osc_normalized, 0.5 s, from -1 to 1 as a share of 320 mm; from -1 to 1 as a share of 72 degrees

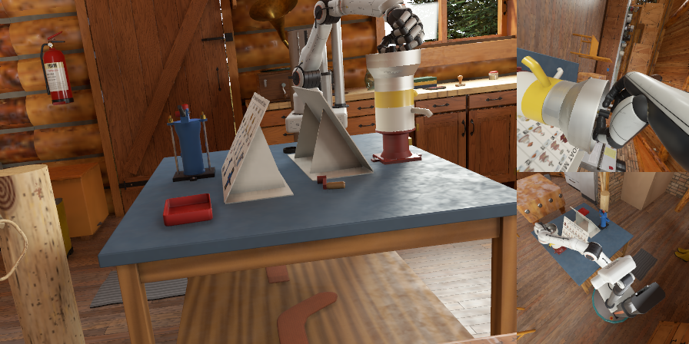R 816 339 1082, 65 -56 -52, 66 75 2, 12, tips 24 43 155, 25 91 156, 9 62 105, -14 57 93, -30 55 84. Base. Camera 2369 185 1097, -95 -20 -23, -18 98 -11

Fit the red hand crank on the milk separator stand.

[-0.088, 0.074, 0.138, 0.000, 0.000, 0.000, 0.82, 0.000, 0.000, 0.000, 0.000, 0.000, 0.000, 0.000, 0.000, 0.000, 0.000, 0.000, 0.000, 0.000, 0.000, 0.000, 0.000, 0.000, 0.000]
